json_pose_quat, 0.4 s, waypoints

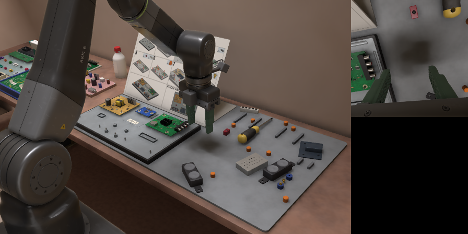R 546 -3 780, 0 1 -100, -10 -100 -1, 59. Base. Camera -167 -620 1355, 61 61 -50, 68 -73 -7
{"arm": {"position": [0.546, -0.003, 0.780], "rotation": [0.003, -0.999, 0.050, 0.002], "gripper": 0.059}, "base": [0.000, 0.000, 0.000]}

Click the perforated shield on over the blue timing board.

{"arm": {"position": [0.547, -0.168, 0.764], "rotation": [0.000, -0.993, 0.121, 0.000]}}
